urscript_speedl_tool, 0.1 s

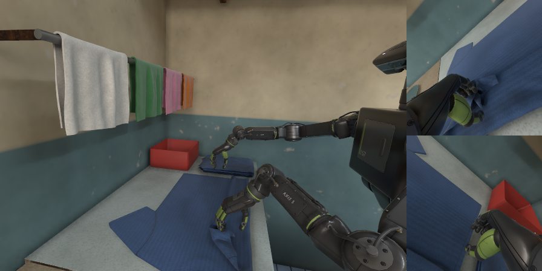R 105 402 1078, 3 100 -1, -98 3 21, 36, tips 15 21 125, 21 73 126, 4 72 125, -13 73 122, -27 75 109. L 118 440 611, 1 100 0, 98 -1 -20, 45, tips 15 -17 124, 21 -76 126, 4 -77 125, -12 -78 121, -28 -79 109. Base. Camera 487, 1 21 98, 100 -4 0

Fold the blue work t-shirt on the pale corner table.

speedl(in_tool([0.007, 0.023, -0.003, -0.07, -0.01, 0.01]), a=5) # right
rq_move(159) # right
set_thumb([0.000, 0.000, 0.000]) # right
set_index([0.000, 0.000, 0.000]) # right
set_middle([0.000, 0.000, 0.000]) # right
set_ring([0.000, 0.000, 0.000]) # right
set_little([0.000, 0.000, 0.000]) # right
speedl(in_tool([0.006, 0.001, 0.054, 0.00, 0.00, 0.00]), a=5) # left
rq_move(136) # left
set_thumb([0.000, 0.000, 0.000]) # left
set_index([0.000, 0.000, 0.000]) # left
set_middle([0.000, 0.000, 0.000]) # left
set_ring([0.000, 0.000, 0.000]) # left
set_little([0.000, 0.000, 0.000]) # left
set_base([0.000, 0.000, 0.00])
